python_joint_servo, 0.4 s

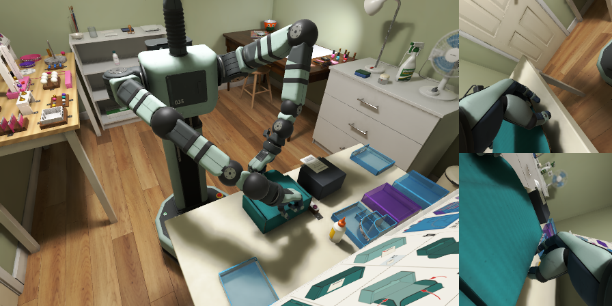R joints 92 -15 38 34 -10 -39 -87, 604 166 55, 27 19 -94, -16 98 15, 14, tips 11 21 104, 12 59 106, 6 37 62, -8 34 56. L joints 131 27 8 120 -13 -9 -99, 424 148 44, 13 3 -99, -12 99 1, 14, tips 16 -21 104, 13 -57 105, 5 -37 63, -8 -34 55. Torso joints 740. Base. Camera 946 -196 670, -71 31 -63, 41 91 0
right.servo_j([1.598, -0.257, 0.662, 0.588, -0.177, -0.678, -1.515])
right.gripper.move(0.014)
right.move_thumb(0.011, 0.021, 0.104)
right.move_index(0.012, 0.059, 0.106)
right.move_middle(0.006, 0.037, 0.062)
right.move_ring(-0.008, 0.034, 0.056)
left.servo_j([2.288, 0.472, 0.145, 2.094, -0.231, -0.149, -1.730])
left.gripper.move(0.014)
left.move_thumb(0.016, -0.021, 0.104)
left.move_index(0.013, -0.057, 0.105)
left.move_middle(0.005, -0.037, 0.063)
left.move_ring(-0.008, -0.034, 0.055)
torso.move(0.740)
base.move(0.000, 0.000, 0.000)

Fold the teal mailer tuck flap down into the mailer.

right.servo_j([1.598, -0.257, 0.661, 0.596, -0.178, -0.677, -1.516])
right.gripper.move(0.013)
right.move_thumb(0.015, 0.021, 0.104)
right.move_index(0.013, 0.057, 0.105)
right.move_middle(0.006, 0.036, 0.061)
left.servo_j([2.347, 0.471, 0.140, 2.121, -0.234, -0.066, -1.774])
left.gripper.move(0.000)
left.move_thumb(0.014, -0.031, 0.102)
left.move_index(0.014, -0.047, 0.103)
left.move_middle(0.006, -0.037, 0.059)
left.move_ring(-0.008, -0.034, 0.052)
